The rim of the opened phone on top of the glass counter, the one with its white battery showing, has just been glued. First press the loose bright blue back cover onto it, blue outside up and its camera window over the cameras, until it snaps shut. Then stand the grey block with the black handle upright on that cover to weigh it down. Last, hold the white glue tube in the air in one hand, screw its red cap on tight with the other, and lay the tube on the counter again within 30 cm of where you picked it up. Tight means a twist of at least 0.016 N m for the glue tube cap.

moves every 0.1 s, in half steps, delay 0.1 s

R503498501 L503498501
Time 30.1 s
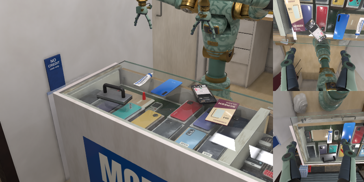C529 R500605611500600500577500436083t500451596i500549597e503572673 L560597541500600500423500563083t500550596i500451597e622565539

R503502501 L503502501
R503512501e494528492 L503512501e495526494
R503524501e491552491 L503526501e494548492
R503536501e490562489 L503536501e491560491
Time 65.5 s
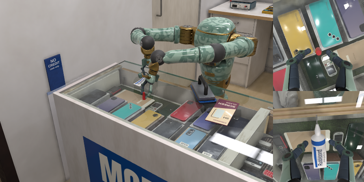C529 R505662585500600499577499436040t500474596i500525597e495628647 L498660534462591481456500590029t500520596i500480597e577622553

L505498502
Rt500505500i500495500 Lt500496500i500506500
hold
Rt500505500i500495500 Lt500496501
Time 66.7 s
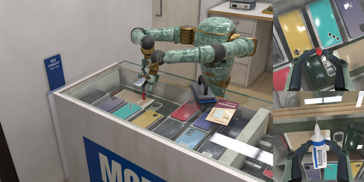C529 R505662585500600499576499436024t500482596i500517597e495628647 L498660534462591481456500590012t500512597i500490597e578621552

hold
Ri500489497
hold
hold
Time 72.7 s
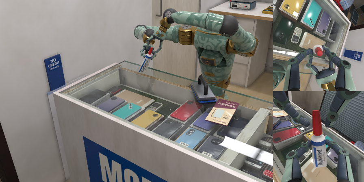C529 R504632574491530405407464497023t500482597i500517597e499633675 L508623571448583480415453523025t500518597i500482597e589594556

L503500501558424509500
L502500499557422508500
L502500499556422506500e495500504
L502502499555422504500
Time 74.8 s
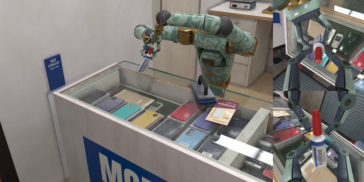C529 R504632574491530405407464497023t500482597i500517597e499633675 L507624571465592516585538463025t500518597i500482597e585595560

L503500496
L503500496
L504498498
hold
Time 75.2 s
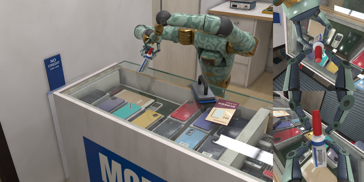C529 R504632574491530405407464497023t500482597i500517597e499633675 L507625571465592516585538463025t500518597i500482597e585595559

hold
L503500501t500495500i500506500
L503502501496506502500
L503502501486540507500t500495500i500506500
L504500500471576514500t500495500i500506500
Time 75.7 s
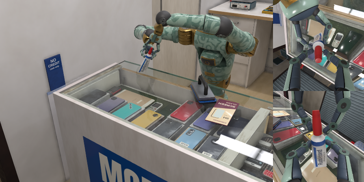C529 R504632574491530405407464497023t500482597i500517597e499633675 L507625571465592516582538457016t500514597i500487597e584596559

L504498500464594518500t500495500i500506500
L505498502463598516500t500495500i500501499
Rt500508497i500491497 L504498500463598516500t500498499i500504498
L503498501462598518500t500491495i500518491
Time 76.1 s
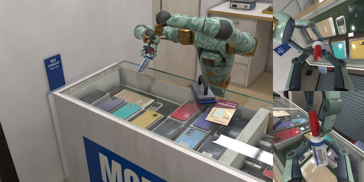C529 R504632574491530405407464497023t500481597i500516597e499633675 L507625571465592516530527409011t500510597i500488598e584598558

R503498501i500493498 L504500500462598518500t500483490i500530482
L505500502465592515500t500478485i500533475
L504498500478558509500t500480487i500527479
L504498500491522504500t500484489i500523481
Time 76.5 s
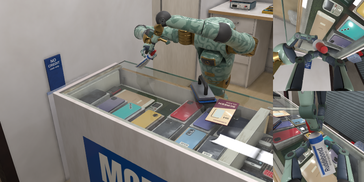C529 R504632574491530405407464497024t500480597i500516597e499633675 L507625571465592516463502407000t500503593i500500593e583601557

hold
Lt500501503i500498504
L504498500t500509503i500489504
Lt500515502i500482503
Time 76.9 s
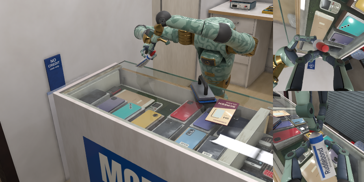C529 R504632574491530405407464497024t500481596i500516597e499633676 L507625571465592516459500409000t500506596i500498595e583601556

L503496501t500514500
Lt500511499
Ri500490498 L501494502
Lt500501500
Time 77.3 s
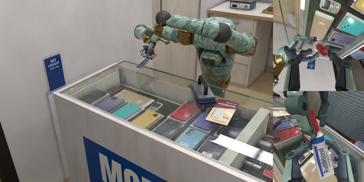C529 R504632574491530405407464497024t500483596i500518597e499633676 L507625571465592516459500409027t500521596i500482597e583601557

L504498503t500499501
hold
Lt500499500
L504498500501500502500t500499500i500502500
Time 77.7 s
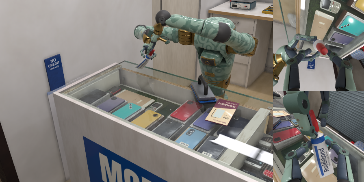C529 R504632574491530405407464497024t500483596i500518598e499633676 L506624571465592516459500409029t500521597i500481597e583601557

Ri500489496 L506500499507500505500t500494499i500509498
L509500496512502512500t500499500i500501500
L512500492516504519500t500499500
L514502493519504522500
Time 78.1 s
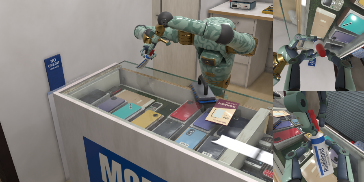C529 R504632574491530405407464497024t500483596i500517597e499633676 L507624571461590520459503409020t500517596i500486596e585602554

L514502493518504518500
L511500495514502515500e522514476
L506500499509502509500
hold
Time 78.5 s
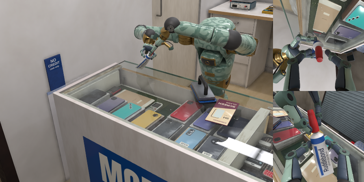C529 R504632574491530405407464497024t500483596i500517597e499633676 L509625569450580532456508411024t500518596i500483597e591606547

hold
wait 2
Lt500495500i500505500
hold
Lt500495500i500505500
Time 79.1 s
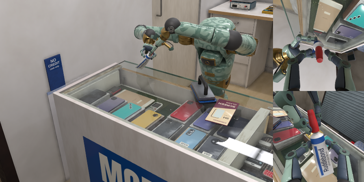C529 R504632574491530405407464497024t500483596i500517597e499633676 L509625569450580533455509411021t500516596i500484597e591606546

Lt500495500i500505500
Lt500495500i500505500
Lt500498500i500506500
Lt500494497i500510496
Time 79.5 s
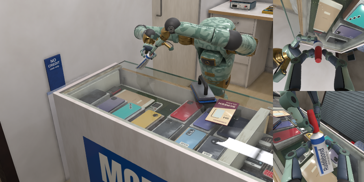C529 R504632574491530405407464497024t500483596i500517597e499633676 L509625569450580533455509411013t500511597i500488598e591606546

Lt500488494i500518490
Lt500483490i500524485
Lt500483491i500523486
Lt500483491i500523487
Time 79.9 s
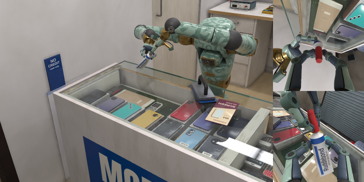C529 R504632574491530405407464497024t500483596i500517597e499633676 L509625569450580533455509411010t500511596i500490596e591606546

hold
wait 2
L503500501497506504500
L503500501478534515500
L503500501458566527500
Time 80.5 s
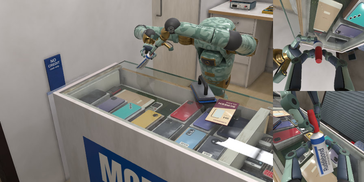C529 R504632574491530405407464497024t500483596i500517597e499633676 L509625569449579534451506413010t500511596i500490596e591606546

L503500501448580534500
L503498501447584537500
L504498500447584537500
L504498500446584535500
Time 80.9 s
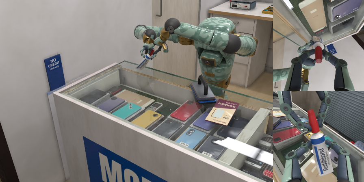C529 R504632574491530405407464498024t500483596i500517597e499633676 L508625569449579534416463460010t500510596i500490596e590609545

L503498501444584536500
L503498501450580534500
L504498500468550522500
L503500501488518508500
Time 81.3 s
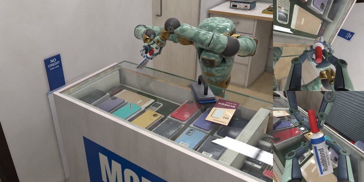C529 R504632574491530405407464498024t500483596i500517597e499633676 L509625569450580534424441527010t500510596i500490596e589612545

hold
hold
Rt500510497i500484495 L504498500477536516500t500480489i500527482
Rt500520491i500471485 L504498500455570531500t500473480i500535468
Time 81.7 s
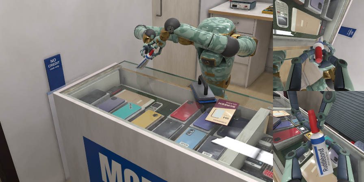C529 R504632574491530405407464498024t500483596i500517597e499633676 L508625569449580533428440534010t500510596i500490596e589612545

Rt500529482i500461470 L503498501446584535500t500471478i500537464
Rt500531479i500460466 L503498501446586535500
Rt500531480i500461468 L504498500447586537500
L504498500445586538500
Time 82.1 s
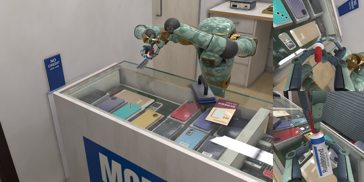C529 R504632574491530405407464497021t500484595i500516596e499633676 L508625569450580533473449582009t500509595i500490596e588615545

Ri500460467 L504498500444586536500
L504498500444586536500
L504498500445586538500
L504498500445586538500
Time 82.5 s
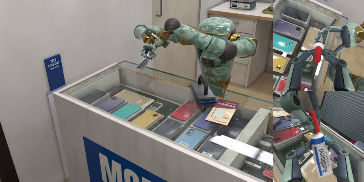C529 R504632574491530405407464497021t500484595i500516596e499633676 L508625569449580533547493588009t500509595i500490596e587617545

L504498500444586536500
L504498500444586536500
L504498500444586536500
L504498500450580534500
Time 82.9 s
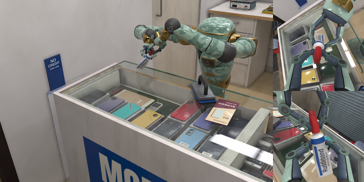C529 R504632574491530405407464497021t500484595i500516596e499633676 L509625569449579533585539537009t500509595i500490596e587619545

L504496500468552522500
hold
hold
L504498500498500501500
